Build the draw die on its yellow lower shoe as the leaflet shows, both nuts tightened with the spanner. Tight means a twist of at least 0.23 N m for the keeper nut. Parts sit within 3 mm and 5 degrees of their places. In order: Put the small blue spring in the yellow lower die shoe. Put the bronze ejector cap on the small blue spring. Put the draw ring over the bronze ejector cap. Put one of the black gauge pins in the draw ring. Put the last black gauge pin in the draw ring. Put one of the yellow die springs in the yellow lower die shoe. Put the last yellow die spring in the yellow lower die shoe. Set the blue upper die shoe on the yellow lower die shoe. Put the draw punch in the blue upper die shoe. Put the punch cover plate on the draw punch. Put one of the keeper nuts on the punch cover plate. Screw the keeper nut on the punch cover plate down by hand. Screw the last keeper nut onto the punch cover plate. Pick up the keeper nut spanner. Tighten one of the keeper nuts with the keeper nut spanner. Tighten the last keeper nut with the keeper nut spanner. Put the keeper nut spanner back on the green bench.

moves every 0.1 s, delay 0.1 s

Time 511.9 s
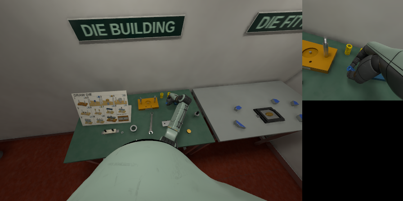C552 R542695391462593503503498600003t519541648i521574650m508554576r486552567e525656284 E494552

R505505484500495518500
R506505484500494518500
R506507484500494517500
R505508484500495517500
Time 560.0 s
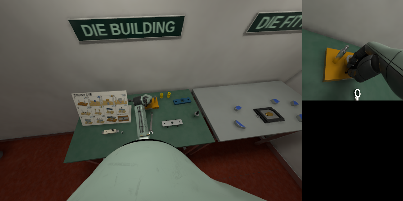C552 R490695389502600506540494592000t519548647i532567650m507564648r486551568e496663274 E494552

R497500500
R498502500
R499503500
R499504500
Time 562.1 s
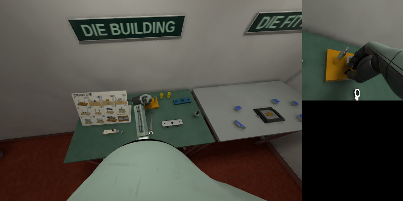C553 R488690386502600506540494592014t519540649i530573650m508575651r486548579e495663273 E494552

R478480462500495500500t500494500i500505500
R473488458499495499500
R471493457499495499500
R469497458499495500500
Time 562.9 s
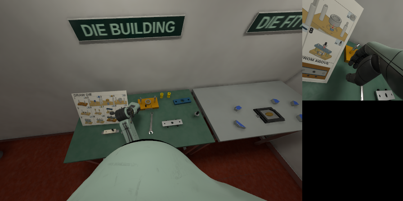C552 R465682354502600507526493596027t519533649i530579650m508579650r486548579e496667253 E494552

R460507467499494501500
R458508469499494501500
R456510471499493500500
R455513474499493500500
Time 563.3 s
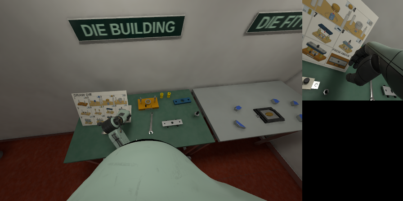C552 R445685338502600507516493598027t519533649i530579650m508579650r486548579e497668247 E494552

R455515478499494501500
R459516483499495501500
R469516489499496501500
R481513495499497501500
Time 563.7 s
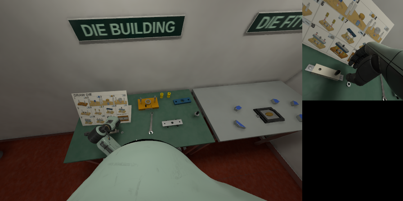C552 R426691329501600507508493599027t519533649i530579650m508579650r486548579e493668249 E494552

R492507498
hold
hold
hold
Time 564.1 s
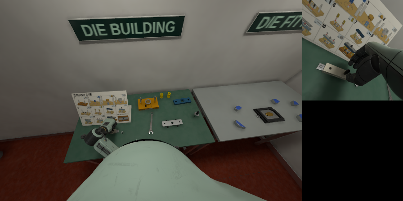C552 R423694328501600506506494600027t519533649i530579650m508579650r486548579e493668249 E494552

R500505501
R499510501
R499512501
R500512500
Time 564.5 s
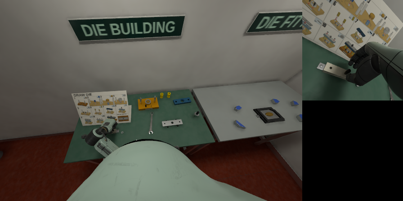C552 R423696328500600506506494600027t519533649i530579650m508579650r486548579e493668248 E494552

hold
R500502500
hold
Rt500505500i500496500m500497500
Rt500507500i500494500m500496500
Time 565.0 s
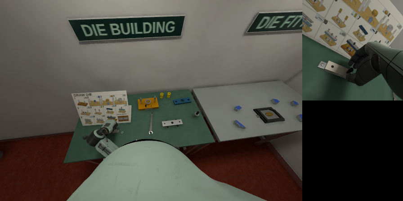C552 R423699328500600506506494600027t519533649i530579650m508579650r486548579e494668248 E494552

Ri500494500m500496501
Rt500506500i500494500m500495501
Rt500505500i500494500m500495500
Rt500505500i500494500m500494500
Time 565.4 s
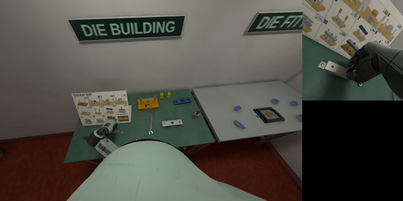C552 R423699328500600506506494600012t519541649i530571650m508573651r486548579e494668248 E494552

Rt500505500i500493500m500494500
Rt500501500i500497500m500494500
Rt500504499i500497499m500498499
Rt501508497i499497498m500498498r500501499
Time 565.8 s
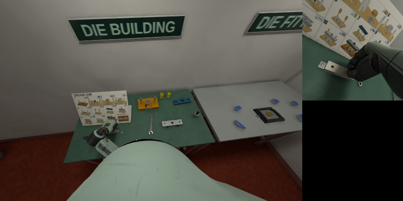C552 R423699328500600506506494600005t519543650i531566651m508568651r486548579e494668248 E494552

Rt501513496i499496498m499497497r500500496
Ri499495498m499495497
Ri499494498m500494497r500500496
Rr500500497
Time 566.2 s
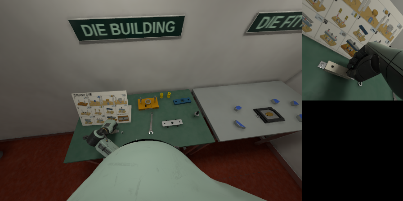C552 R423699328500600506506494600003t519545649i531566650m508569650r486548576e494668248 E494552

Rr500500497
Rr500501497
hold
R500496500r500501497
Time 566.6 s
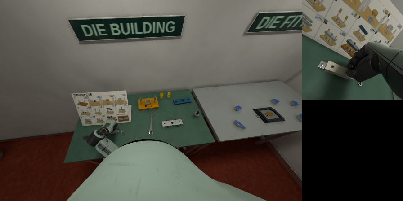C552 R423699328500600506506494600003t519545649i531565650m509569650r486549572e494668248 E494552

R500488500
R503481500500499500500r500501497
R509477502500498500500
R522479506500495500500
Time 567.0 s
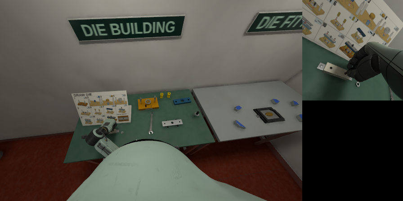C552 R424694328500600506505494600003t519545649i531565650m509569650r486550569e493668248 E494552

R537483512500491500500r500502499
R545487516500490500500
R544492518500490500500
R540495519500490499500
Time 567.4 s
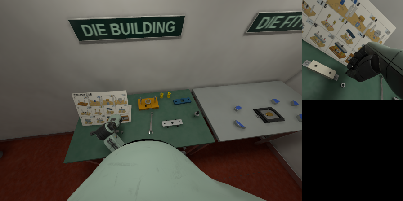C552 R437687333499600506494494600003t519545649i531565650m509569650r486552567e499668245 E494552

R538497521501490499500
R537498522501491500500
R537499523500491500500
R537499525500491499500
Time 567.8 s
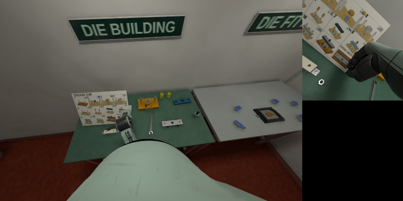C552 R457685343498600505477495597003t519545649i531565650m509569650r486552567e501668243 E494552

R536501527501491499500
R537501530501490500500
R538502533500490500500
R539503536500490499500
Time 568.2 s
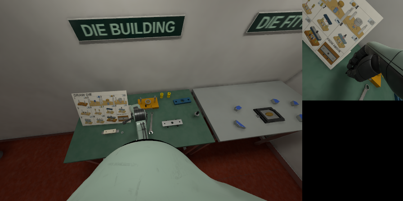C552 R473686356497600505462494592003t519545649i531565650m509569650r486552567e501668253 E494552

R538504538500489499500
R537504539500489500500
R535505540501490500500
R533507541501491499500
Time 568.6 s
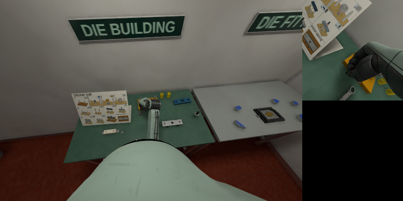C552 R488687371497600504448495585003t519545649i531565650m509569650r486552567e503665266 E494552

R530508539500491499500
R523509531500493500500
R514510521501496500500
R506506510
